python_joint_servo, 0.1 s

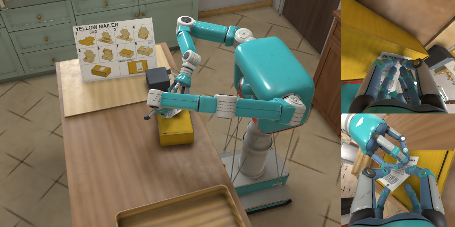R joints 88 53 -68 121 -125 48 56, 494 -7 124, 54 65 -54, -40 -37 -84, 46, tips 0 -30 123, 29 0 123, 0 30 123, -29 0 123. L joints 114 24 -114 41 -14 84 8, 551 17 97, -30 -46 -84, 92 -37 -12, 13, tips 0 13 123, 13 0 123, 0 -13 123, -13 0 123. Torso joints 325. Base. Camera 792 1161 1329, -15 -66 -73, -97 24 -2
right.servo_j([1.544, 0.928, -1.178, 2.106, -2.179, 0.843, 0.976])
right.gripper.move(0.046)
right.move_thumb(0.000, -0.030, 0.123)
right.move_index(0.029, 0.000, 0.123)
right.move_middle(0.000, 0.030, 0.123)
right.move_ring(-0.029, 0.000, 0.123)
left.servo_j([1.988, 0.413, -1.983, 0.722, -0.241, 1.466, 0.132])
left.gripper.move(0.013)
left.move_thumb(0.000, 0.013, 0.123)
left.move_index(0.013, 0.000, 0.123)
left.move_middle(0.000, -0.013, 0.123)
left.move_ring(-0.013, 0.000, 0.123)
torso.move(0.325)
base.move(0.000, 0.000, 0.000)

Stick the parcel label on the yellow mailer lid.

right.servo_j([1.543, 0.929, -1.178, 2.106, -2.178, 0.842, 0.976])
right.move_middle(0.000, 0.030, 0.124)
left.servo_j([1.984, 0.412, -1.983, 0.722, -0.242, 1.462, 0.130])
left.gripper.move(0.014)
left.move_index(0.014, 0.000, 0.124)
left.move_middle(0.000, -0.014, 0.123)
left.move_ring(-0.014, 0.000, 0.123)
